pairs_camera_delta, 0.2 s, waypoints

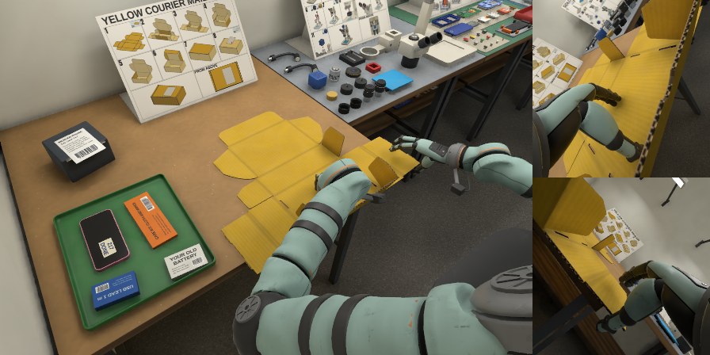R 364 -47 931, -37 29 88, -66 -75 -3, 70, tips 13 -2 105, 18 80 106, 3 81 105. L 139 59 824, -1 68 74, 12 73 -67, 81, tips 13 6 103, 18 -89 104, 4 -90 105. Base. Camera 647, 0 -69 -72

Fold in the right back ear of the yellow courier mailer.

R: position x=-3 y=-19 z=-17 rotation rx=+0.2 ry=-0.2 rz=-0.1 grip=+1 thumb thumb_x=+0 thumb_y=+0 thumb_z=+0 index index_x=+0 index_y=+0 index_z=+0 middle middle_x=+0 middle_y=+0 middle_z=+0 | L: position x=+0 y=+5 z=+3 rotation rx=-1.3 ry=+0.3 rz=-0.2 thumb thumb_x=-1 thumb_y=-1 thumb_z=+0 index index_x=+0 index_y=+0 index_z=+0 middle middle_x=+0 middle_y=+4 middle_z=+2 | base forward=+0 left=+0 turn_left=+0.0
